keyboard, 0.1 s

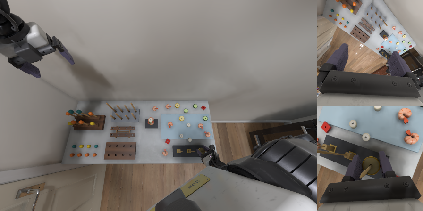R 291 832 -1, -32 74 59, 88 0 47, 41. L -333 289 251, 0 100 0, 86 0 50, 94. Base. Head -30 69. Camera 926, 0 93 36, 100 0 0

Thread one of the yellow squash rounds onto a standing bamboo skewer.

R> f1 z15
